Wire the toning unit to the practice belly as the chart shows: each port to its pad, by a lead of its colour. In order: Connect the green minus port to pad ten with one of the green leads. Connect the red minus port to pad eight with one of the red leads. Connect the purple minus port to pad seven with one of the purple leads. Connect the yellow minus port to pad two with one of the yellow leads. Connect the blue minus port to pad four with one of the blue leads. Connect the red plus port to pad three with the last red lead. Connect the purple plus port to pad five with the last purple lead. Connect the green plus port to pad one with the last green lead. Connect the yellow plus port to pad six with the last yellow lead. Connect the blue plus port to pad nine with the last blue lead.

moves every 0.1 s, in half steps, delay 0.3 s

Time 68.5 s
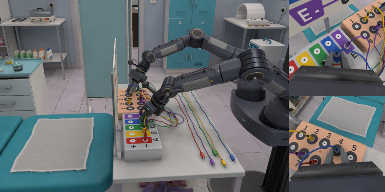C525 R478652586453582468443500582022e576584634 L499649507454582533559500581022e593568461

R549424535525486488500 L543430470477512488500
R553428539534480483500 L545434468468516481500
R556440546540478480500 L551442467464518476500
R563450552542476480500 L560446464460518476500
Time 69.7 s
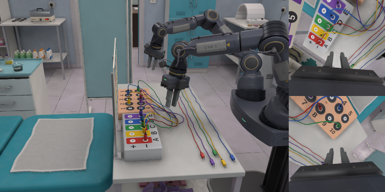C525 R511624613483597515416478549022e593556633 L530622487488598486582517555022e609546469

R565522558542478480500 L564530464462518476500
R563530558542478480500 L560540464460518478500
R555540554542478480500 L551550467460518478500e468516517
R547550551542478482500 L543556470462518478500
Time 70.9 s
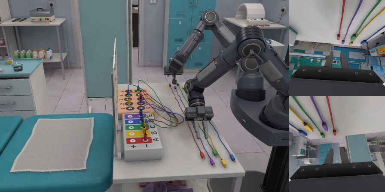C525 R542648645493559581400499491022e590558631 L561649467507559419600501510022e595554482

L502500498
hold
hold
R501516508 L503516490
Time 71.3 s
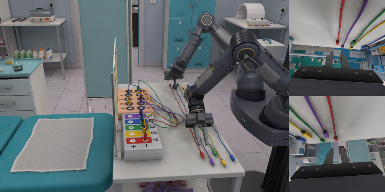C525 R542654646492557582400500490022e587562631 L561654466508557418600500509022e592558483

R501532514 L504532484
R501538514 L504540484
R501534508 L501536490
R502526502e485526507 L502528496
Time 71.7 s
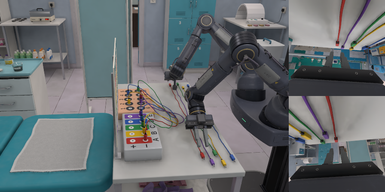C525 R542657647492557581400500490022e587562631 L561657464508557418600500509022e591558483

R502518500 L502518498
R502508500500502500500
hold
R502498498500500500500
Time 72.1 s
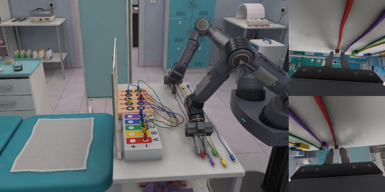C525 R542664649492557582400500490022e583568633 L561664463508557418600500509022e588563483

R502498498500500500478 L502500500500500500478
hold
hold
hold
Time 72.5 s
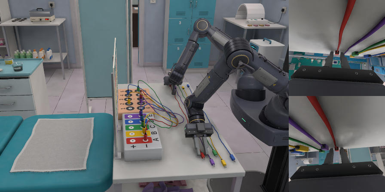C525 R542665649493557582400500491022e583569633 L561665463508557418600500509022e587564483

hold
hold
hold
hold
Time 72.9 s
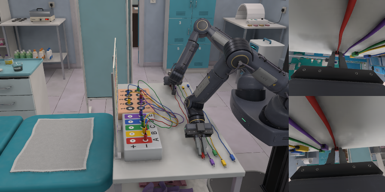C525 R542665649493557582400500491011e583569633 L561665463508557418600500509011e587564483

R501472488 L499476508e511488495
R497446474498500502500 L494452516502500502500e521472492
R488428459487506505500 L486434519511494509500
R475422449477512510500 L474424518521486516500
R461426442467516513500 L461424512528480521500
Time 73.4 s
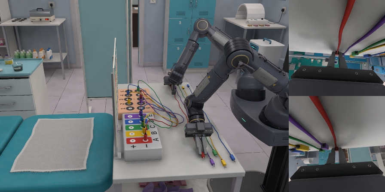C525 R542663648493557582400500491011e583568632 L561663464508557418600500509011e588563482

R452430435460520516500 L449426507534476525500
R442434430456522518500 L439428504537474530500
R438440430456522518500e502500502 L434434500539476530500
R434448429456522518500 L428440497539476530500
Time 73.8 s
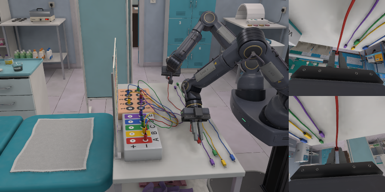C525 R537647638494569572400493499011e590558631 L555648467508569428598509519011e597553478

R432456429458522518500 L424446497537476530500
R429460427458522520500 L420452494537476530500
R427464425456522520500 L416456494537474530500
R425470424456522520500 L416462496538474528500
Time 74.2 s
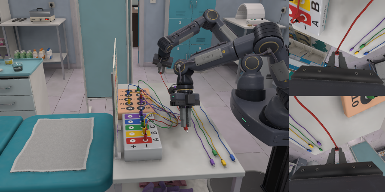C525 R523634622494588546404483520011e591557631 L540633468502588452589520541011e606548470

R425474424456520520500 L414466498537476530500
R423478424456522520500e463540486 L410474497537476530500
R425486422458522518500e462544480 L410482499537476530500
R423496422458522518500e466546479 L409496501537474530500
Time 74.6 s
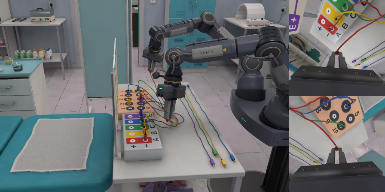C525 R507626606487598518411480542011e586561628 L522624467489597478574523563011e604551466

R423506422456522520500 L411510502537474530500
R425522424454522520500 L415532504539474532500
R432540431458520520500 L427552505535476530500
R449566443466516517500 L453572506530480525500
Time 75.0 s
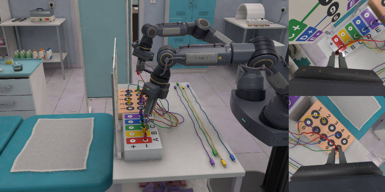C525 R490624589474596489422486562011e578569624 L502620467471596501556516581011e598560462

R472586459477512512500 L481584506520486518500
R500582480487506507500 L510574505511494509500e507526467
R523566494 L525556506e511514473
R530540503 L528532505
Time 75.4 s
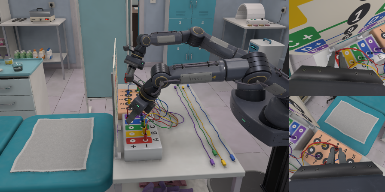C525 R475632574459585466434498575011e572580622 L486630467450585518538503592011e594570457

R526524502 L524520504
R516510502 L514510501
L506502501
hold
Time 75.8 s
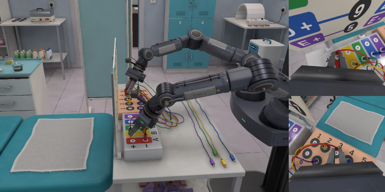C525 R477646572456582463436500577011e573584627 L489643468446582521536500593011e596573451

hold
hold
R502504500 L504502500
R502510502500502500500 L504506500
R502512502e496516502 L502510500
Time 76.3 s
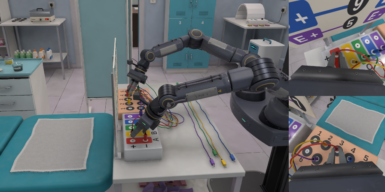C525 R479648572456582463436500577011e573584628 L491644468446582521536500593011e597572450

R504510502 L502512500
R504510502 L504512500
R504510500 L504510500
R504510500
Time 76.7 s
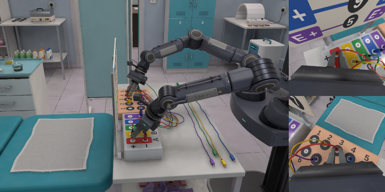C525 R478650572456582463436500577011e573585629 L491646468447582521536500593011e597573450

hold
L504506500
hold
hold
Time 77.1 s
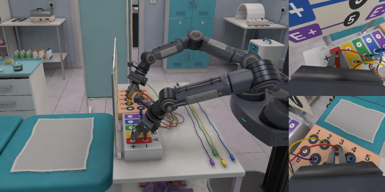C525 R479651572455581463436500577011e573586629 L491647468446581521536500593011e597573450

R504512500 L504512500
R504522500 L504520502
R504528500 L504528500
R504532500 L504530500
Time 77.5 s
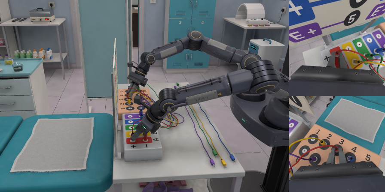C525 R479651572455581463436500577011e573586629 L491648468446582521536500593011e597574450

L504528500
L506522501
hold
hold
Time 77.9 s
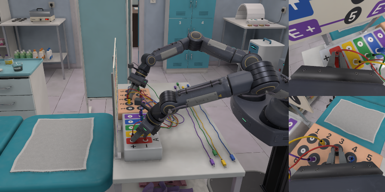C525 R479653572454580462436500577011e573587629 L491649468445581521536500593011e596575449

R504512500 L504510500
R502502500 L502500500
R502498500 L502496500
R502496500 L502494500
hold
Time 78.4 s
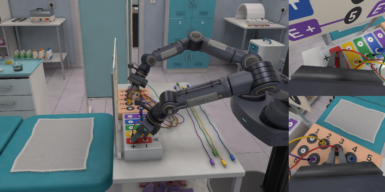C525 R479653572454581463436500577011e573587629 L491649468445581521536500593011e596575449

hold
hold
R502494500500500500511 L502494500500498502511
hold
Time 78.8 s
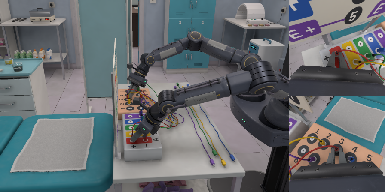C525 R478653572456582463436500577011e573587629 L491649468447582521536500593011e596575450

hold
hold
hold
hold
R504498502 L504498500
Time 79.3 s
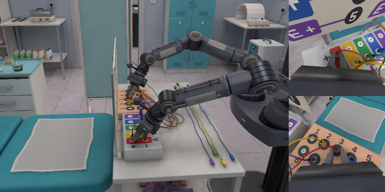C525 R478652572456582463436500577022e573587629 L491649468446582520535500594011e596574450

R513478509 L514482497
R526454521502498500500 L529460491498502498500
R539432530508494497500 L544440486493506493500
R547424539519490492500 L550430485485512489500
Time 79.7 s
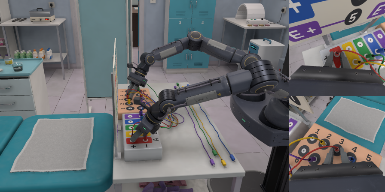C525 R479652572456582463436500577022e573586629 L491649468446582520535500594022e597574450

R554424545529486489500 L556428483474518479500
R560432550538482484500 L562434484466522473500
R567446555542478482500e521454488 L570444485462522472500
R571458557544478482500e523460492 L578456485462524472500
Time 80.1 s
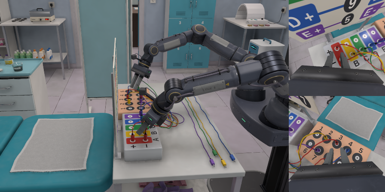C525 R486640578459585467433497574022e579576632 L499637465450585518539504592022e603565450

R576470562544478482500 L585468490463524470500
R576478564542480482500 L587480492463524470500
R576486564542480482500 L587490494463524470500
R576492562542478482500 L587496494465524470500
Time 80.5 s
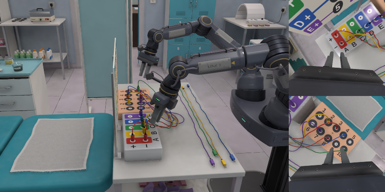C525 R499628590473596490422485561022e585564631 L513625462470595501556518581022e608554456

R576498562544478482500 L587502494465524470500
R578504564544480480500 L589508496463524470500e515482515
R576510562542480482500 L585516496462524472500
R574516563544478482500e520484502 L583526496463524470500
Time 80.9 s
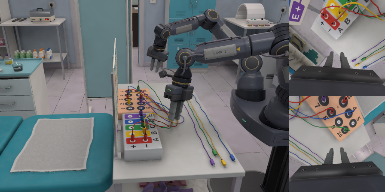C525 R516624603485597517411479542022e593555631 L532622460488597478574523563022e614546461

R571524561544480482500e512492501 L579534494463524470500
R567534559542480482500e502498498 L573542493462524472500
R561544554542480482500e492504497 L563550492464522472500
R557552552542480482500e476516494 L557560491464522472500
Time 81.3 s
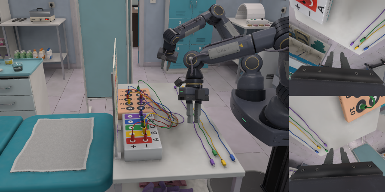C525 R532627617492589545404481520022e599550631 L550626459502588453588521542022e617542464

R544558542538482484500e463526492 L543562492468522475500
R533562533531484487500e455536492 L531562493472518479500
R522562524523488490500 L519560492481512484500
R514560517515492495500 L513556491489508491500
